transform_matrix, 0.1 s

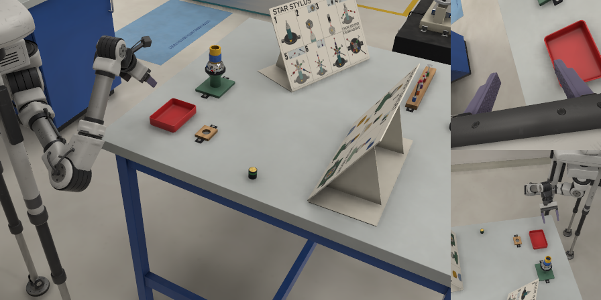R 540 -193 159, 60 29 -74, 17 -96 -24, 80. Base. Camera -259 -1387 978, 55 56 -62, 72 -70 1
matrix: 0.781 0.170 0.601 0.540 -0.016 -0.957 0.291 -0.193 0.625 -0.236 -0.744 0.159; gripper: 0.080
base: 0.000 0.000 0.000

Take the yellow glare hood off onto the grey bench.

matrix: 0.822 0.066 0.566 0.595 -0.066 -0.975 0.211 -0.195 0.565 -0.211 -0.797 0.175; gripper: 0.057
